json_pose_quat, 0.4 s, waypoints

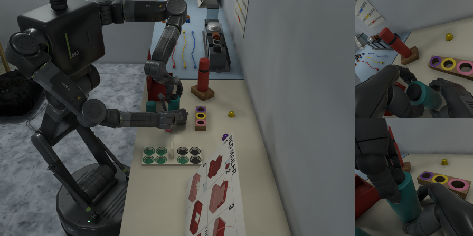R 381 218 824, -59 49 -64, 64 77 0, 51, tips 16 14 124, 24 81 125, 7 79 125, -10 43 56, -22 42 51. L 374 223 920, 0 -1 -100, -15 -99 1, 50, tips 15 -15 124, 24 -81 125, 6 -80 125, -11 -43 56, -22 -42 51. Base. Camera 1011 -867 1778, -39 69 -61, 87 49 0
{"right": {"position": [0.381, 0.218, 0.824], "rotation": [0.397, -0.308, -0.853, -0.142], "gripper": 0.051, "thumb": [0.016, 0.014, 0.124], "index": [0.024, 0.081, 0.125], "middle": [0.007, 0.079, 0.125], "ring": [-0.010, 0.043, 0.056], "little": [-0.022, 0.042, 0.051]}, "left": {"position": [0.374, 0.223, 0.920], "rotation": [0.005, 0.997, -0.077, -0.001], "gripper": 0.050, "thumb": [0.015, -0.015, 0.124], "index": [0.024, -0.081, 0.125], "middle": [0.006, -0.080, 0.125], "ring": [-0.011, -0.043, 0.056], "little": [-0.022, -0.042, 0.051]}, "base": [0.000, 0.000, 0.000]}

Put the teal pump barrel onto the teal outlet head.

{"right": {"rotation": [0.397, -0.307, -0.853, -0.143], "gripper": 0.036, "thumb": [0.018, 0.051, 0.114], "index": [0.022, 0.061, 0.122], "middle": [0.005, 0.060, 0.120], "little": [-0.022, 0.042, 0.050]}, "left": {"position": [0.374, 0.224, 0.920], "rotation": [0.003, 0.885, -0.466, -0.001], "gripper": 0.037, "thumb": [0.014, -0.015, 0.124], "index": [0.024, -0.082, 0.125], "middle": [0.006, -0.080, 0.126], "ring": [-0.011, -0.043, 0.055]}}
